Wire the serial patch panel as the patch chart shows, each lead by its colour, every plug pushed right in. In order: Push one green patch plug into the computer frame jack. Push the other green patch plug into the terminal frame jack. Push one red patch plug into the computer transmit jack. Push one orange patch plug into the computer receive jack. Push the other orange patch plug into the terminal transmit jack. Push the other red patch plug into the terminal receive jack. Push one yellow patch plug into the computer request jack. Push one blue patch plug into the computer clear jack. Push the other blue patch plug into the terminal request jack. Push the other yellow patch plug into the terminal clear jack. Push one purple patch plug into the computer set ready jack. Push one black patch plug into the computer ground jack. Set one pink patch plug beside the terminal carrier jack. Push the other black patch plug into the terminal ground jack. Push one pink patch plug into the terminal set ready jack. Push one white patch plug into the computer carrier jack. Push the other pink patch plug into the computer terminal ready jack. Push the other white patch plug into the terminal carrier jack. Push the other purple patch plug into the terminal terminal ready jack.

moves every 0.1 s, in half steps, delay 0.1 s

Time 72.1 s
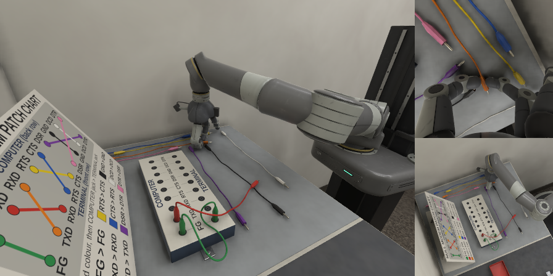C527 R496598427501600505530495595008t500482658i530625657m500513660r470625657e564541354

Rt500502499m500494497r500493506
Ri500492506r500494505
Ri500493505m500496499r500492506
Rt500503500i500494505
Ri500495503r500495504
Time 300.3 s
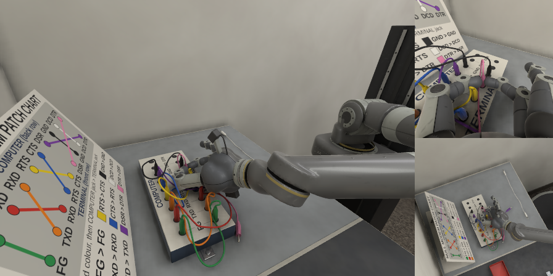C527 R487585367428536559563498578002t500484659i530595676m500510661r470595676e634547321

R503504500t500501497i500521488m500500496r500521488
R501502498t500496499i500526483m500507499r500523486
R501496498t500496499m500508499r500519486
R500490500502498501500t500496499i500511491m500509500
R496490502502496501500t500496499m500504500
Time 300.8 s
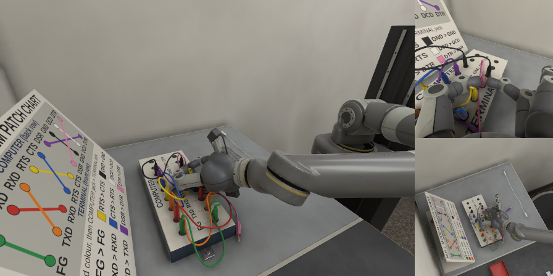C527 R487584367428536559563497578011t500481658i530622659m500516660r470621660e634546321

R495496504500496500500t500505500m500495500
R494500505500496500500m500495500
R496500505m500495500
R498500503t500501500m500495500
Rt500498500m500495500
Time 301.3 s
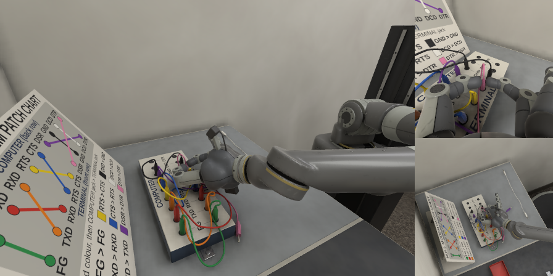C527 R486583368426536557560497580006t500484658i530625657m500514660r470624657e634544322

R499502502t500502498i500499501m500495498r500500501
R499504502t500504498i500497503m500495497r500498502
R499508502t500505498i500495505m500495497r500496504
R499512502t500505498i500494505m500494497r500493506
R499516502t500505498m500493497r500493505
R499520502i500498501m500493496r500495504
